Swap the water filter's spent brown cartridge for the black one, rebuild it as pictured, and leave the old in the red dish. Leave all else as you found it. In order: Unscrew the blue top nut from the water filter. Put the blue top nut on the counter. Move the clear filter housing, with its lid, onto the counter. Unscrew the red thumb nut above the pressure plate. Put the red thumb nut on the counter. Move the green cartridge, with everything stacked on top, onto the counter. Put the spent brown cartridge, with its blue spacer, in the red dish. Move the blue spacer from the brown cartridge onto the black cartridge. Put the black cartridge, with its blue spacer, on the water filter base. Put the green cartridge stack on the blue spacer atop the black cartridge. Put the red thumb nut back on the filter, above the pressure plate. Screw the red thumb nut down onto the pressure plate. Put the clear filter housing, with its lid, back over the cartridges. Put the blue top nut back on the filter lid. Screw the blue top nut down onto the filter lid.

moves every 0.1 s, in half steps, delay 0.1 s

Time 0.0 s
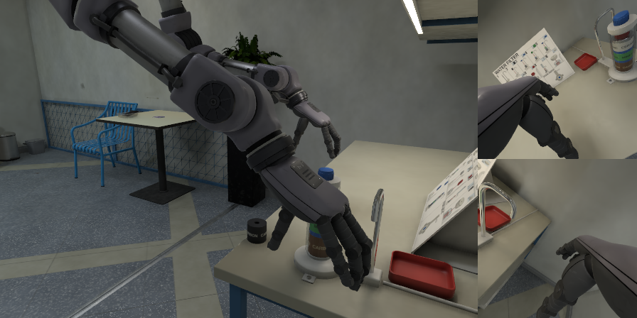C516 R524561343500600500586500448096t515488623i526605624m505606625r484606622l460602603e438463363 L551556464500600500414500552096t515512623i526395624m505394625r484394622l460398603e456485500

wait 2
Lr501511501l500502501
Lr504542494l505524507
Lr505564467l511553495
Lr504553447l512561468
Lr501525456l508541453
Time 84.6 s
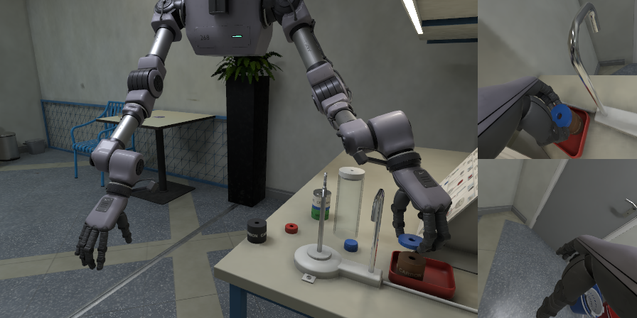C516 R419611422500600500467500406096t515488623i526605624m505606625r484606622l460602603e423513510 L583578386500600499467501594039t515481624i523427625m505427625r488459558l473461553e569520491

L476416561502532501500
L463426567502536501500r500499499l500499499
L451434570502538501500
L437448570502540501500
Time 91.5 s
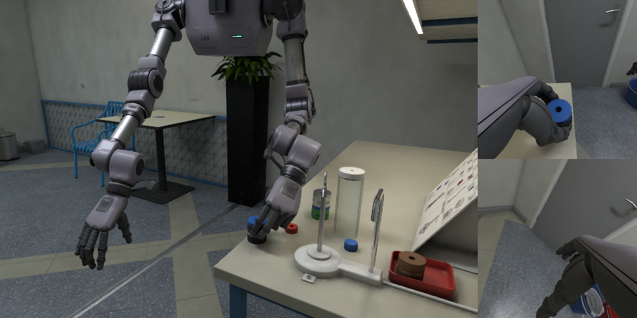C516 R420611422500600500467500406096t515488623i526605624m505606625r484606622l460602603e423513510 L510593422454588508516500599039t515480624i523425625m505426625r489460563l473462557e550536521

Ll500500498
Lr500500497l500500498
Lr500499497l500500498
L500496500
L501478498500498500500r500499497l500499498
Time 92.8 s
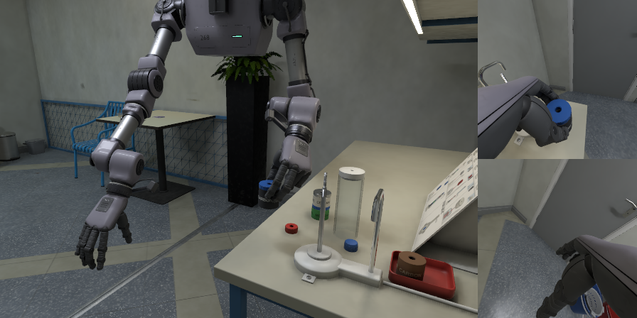C516 R420611422500600500467500406096t515488623i526605624m505606625r484606622l460602603e423513510 L518564417454588492484500599039t514480624i523425625m505427625r488458556l472461552e553536524

L524432481500464500500
L526434480500466500500
L528436480500466500500
L529436477500466500500
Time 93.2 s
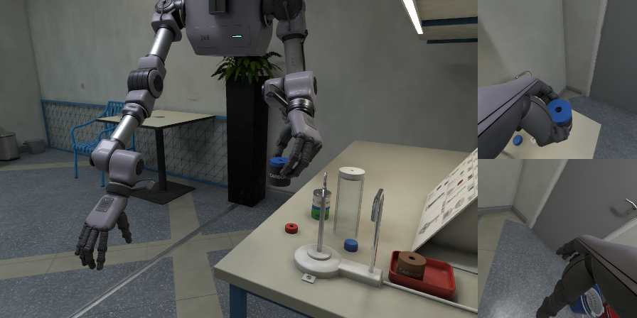C516 R420611422500600500467500406096t515488623i526605624m505606625r484606622l460602603e423513510 L523549412457588480458500591039t515480624i523425625m505427625r488458556l472460551e549536519

L530438475502466499500
L537440469502466499500
L542448465499468498500
L546470464499472498500
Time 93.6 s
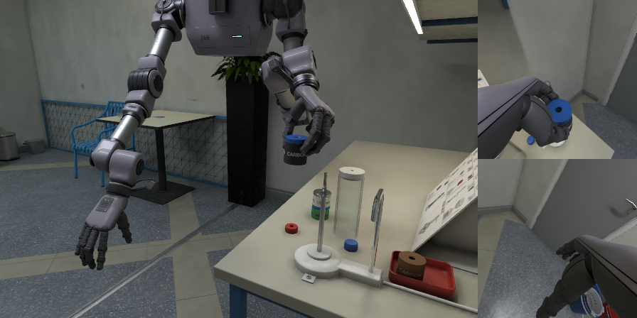C516 R419611422500600500467500406096t515488623i526605624m505606625r484606622l460602603e423513510 L530537407462588471439499579039t515480624i523425625m505427625r488458556l472460551e548534511

L543494467502478499500
L539520470502480499500
L531534477499484498500
L518526489499490498500
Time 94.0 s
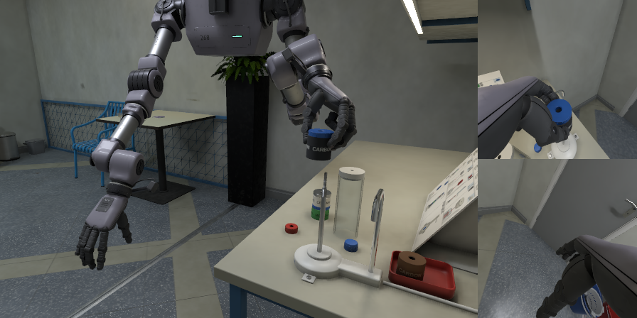C516 R420611422500600500467500406096t515488623i526605624m505606625r484606622l460602603e423513510 L540536399469588465424499565039t515480624i523425625m505427625r488458556l472460551e551532504

hold
hold
hold
L498508499
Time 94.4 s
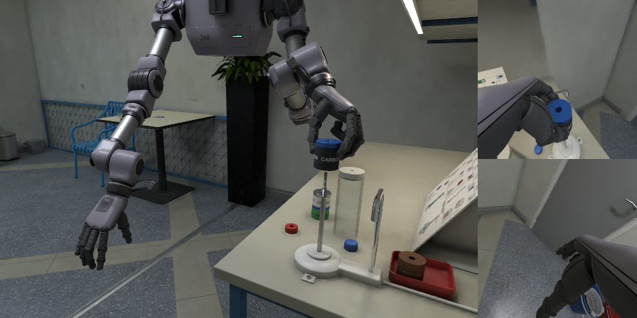C516 R420611422500600500467500406096t515488623i526605624m505606625r484606622l460602603e423513510 L542538398470588464422500563039t515480624i523425625m505427625r488458556l472460551e551532504

L497518497503502497500
L499524496t501479496
L499528498
L500542500
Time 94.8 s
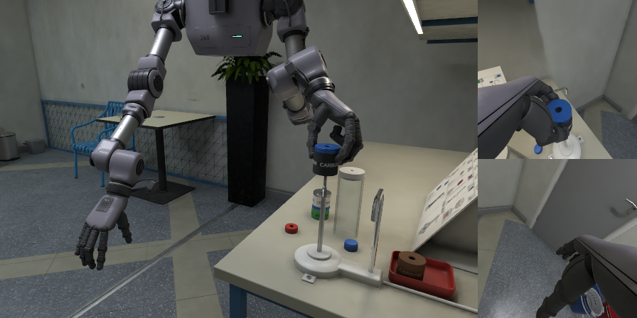C516 R419611422500600500467500406096t515488623i526605624m505606625r484606622l460602603e423513510 L542541397471589465423500564039t515480624i523425625m505427625r488458556l472460551e550532504

L500554500
L500564500
L500572500
L499574502
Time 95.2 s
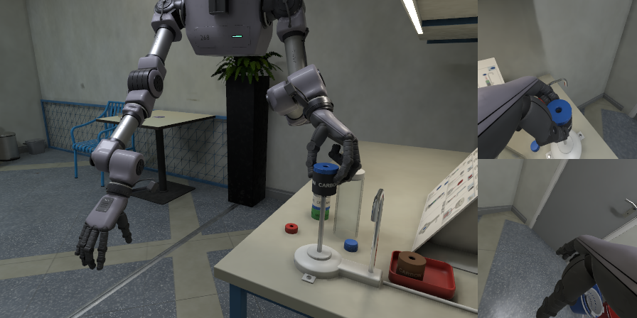C516 R420611422500600500467500406096t515488623i526605624m505606625r484606622l460602603e423513510 L542555397471589465423500564039t514480624i523426625m505427625r488458556l472460551e550533509

L498574501
L498574501
L498574501
L499572502
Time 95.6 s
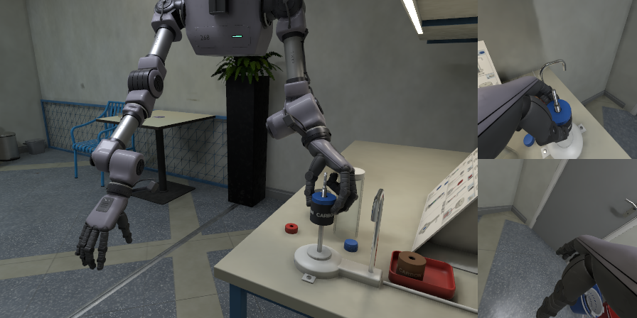C516 R420611422500600500467500406096t515488623i526605624m505606625r484606622l460602603e423513510 L542571397471589465423500564039t514480624i523426625m505427625r488458556l472460551e548534511

L499564502
L498554501
L498538501
L498520501
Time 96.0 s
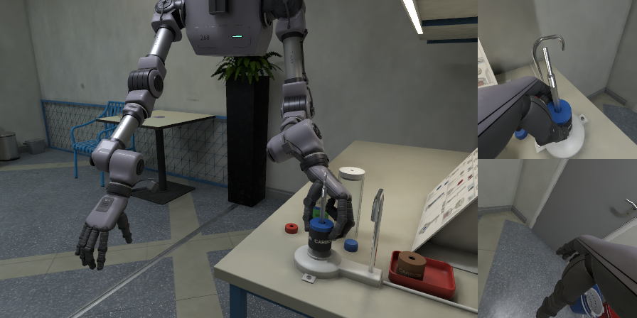C516 R420611422500600500467500406096t515488623i526605624m505606625r484606622l460602603e423513510 L542583397471589465423500564039t514480624i523425625m505426625r488458556l472460551e547534511

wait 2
Lt502484496i499509498m500508498
Lt501495499i500503499m500503499
Lt500501500i500499500m500499500
hold
Lt500501500
Lt500501500i500499500m500499500
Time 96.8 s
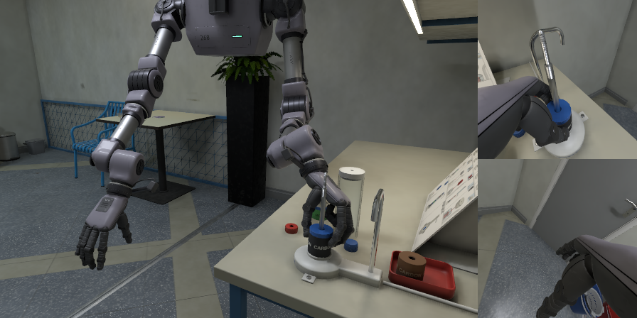C516 R420611422500600500467500406096t515488623i526605624m505606625r484606622l460602603e423513510 L542585397471589465423500564043t514482624i523423625m505424625r488458556l472460551e546534511

Lt500503500i500497500m500497500
Lt500507500i501493500m500493500r500501503l500501502
Lt501509500i501491500m500490500r500502506l500501504
Lt501508500r500503507l500501504
Li500497500m500496500r500501506l500501505
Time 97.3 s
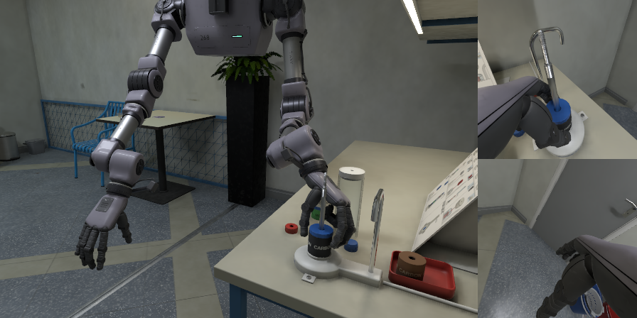C516 R420611422500600500467500406096t515488623i526605624m505606625r484606622l460602603e423513510 L541585397471589465423500564060t515490624i524414625m505415625r489460561l473461554e546534511

Lr500500504l500501504
Lr500500503l500501504
Lr500500502
L500494500
L502476501
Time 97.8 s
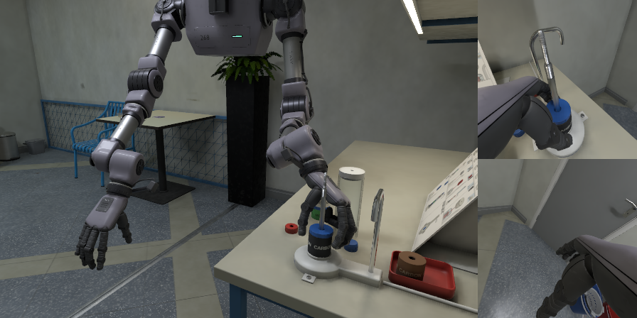C516 R420611422500600500467500406096t515488623i526605624m505606625r484606622l460602603e423513510 L541585397471589465423500564063t515492624i524414625m505414625r489460566l473462559e546534511

L505454503
L511436503
L519424507
L531414514
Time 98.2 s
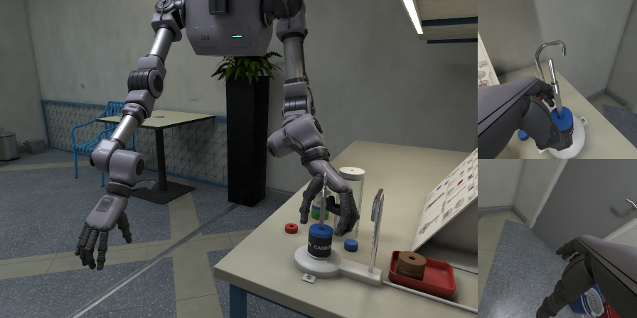C516 R419611422500600500467500406096t515488623i526605624m505606625r484606622l460602603e422513510 L543574398471589465423500564063t515492624i524414625m505414625r489460566l473462559e550534513

L542412523
L553412533500500500500
L560422543
L561436555501500502500
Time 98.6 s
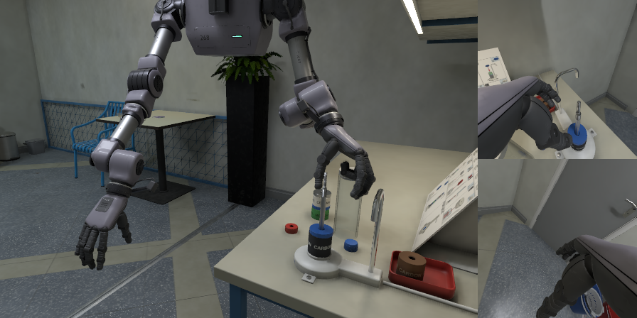C516 R420611422500600500467500406096t515488623i526605624m505606625r484606622l460602603e423512510 L553555404471589465423500563063t515492624i524414625m505414625r489460566l473462559e567531516

L563448567
L560468579500500500500
L553482591
L538504599
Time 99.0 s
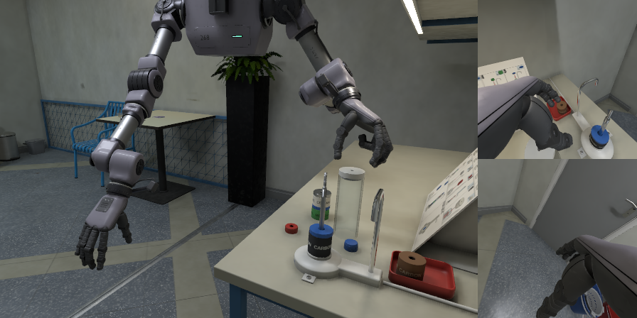C516 R420611422500600500467500406096t515488623i526605624m505606625r484606622l460602603e423512510 L566546419471589464422501563063t515492624i524414625m505414625r489460566l473462559e599513528

L524522599
L507540598
L497552592499502502500
L487562587
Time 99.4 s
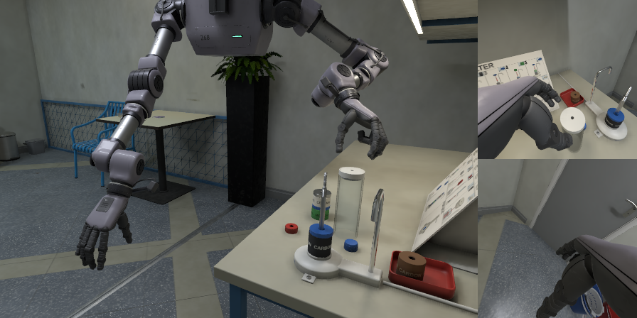C516 R420611422500600500467500406096t515488623i526605624m505606625r484606622l460602603e423512510 L570551441471589464423501563063t515492624i524414625m505414625r489460566l473462559e612497542

L484570582501500502500
L478578571
L477582558
L482576538
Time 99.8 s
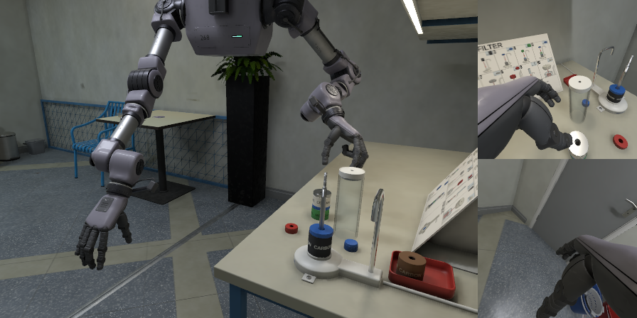C516 R420611422500600500467500406096t515488623i526605624m505606625r484606622l460602603e423513510 L566567457470588464423500563063t515492624i524414625m505414625r489460566l473462559e592512566

L490562522
L496534507
hold
hold
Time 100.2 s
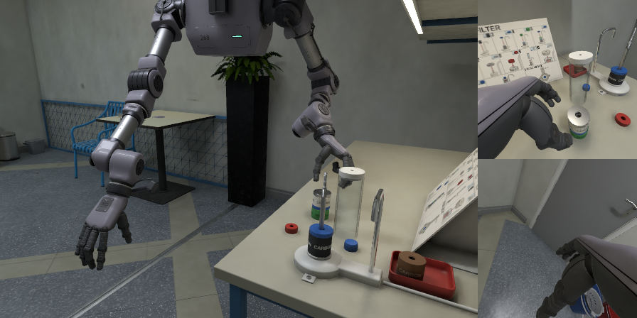C516 R420611422500600500467500406096t515488623i526605624m505606625r484606622l460602603e423513510 L564578462470588464423500564063t515492624i524414625m505414625r489460566l473462559e584515570

hold
L495520491
L486540481
L479552477
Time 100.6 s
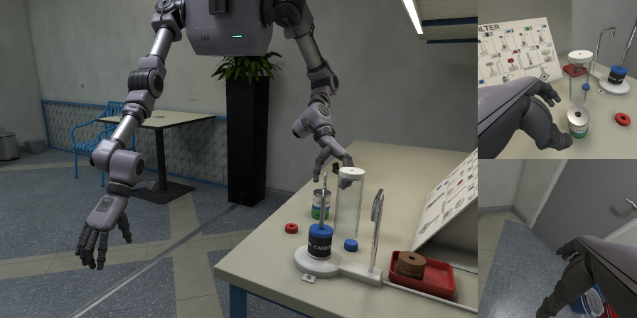C516 R420611422500600500467500406096t515488623i526605624m505606625r484606622l460602603e423513510 L563581460470588464423500564063t515492624i524414625m505414625r489460566l473462559e580519569

L479554477
L481552478
L483546478
L487538483
